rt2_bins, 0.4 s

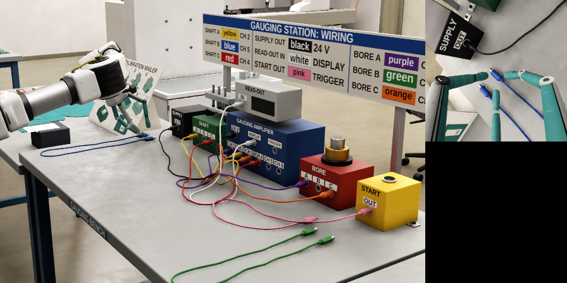R 675 236 893, 56 10 -82, -81 -15 -57, 36, tips 0 -24 199, 21 12 199, -21 12 200. Base. Camera 98 -1719 1447, 38 88 -28, 92 -40 -1

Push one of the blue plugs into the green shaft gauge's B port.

0 136 130 110 128 129 119 222 128 133 128 124 126 128 133 126 128 128 128 128
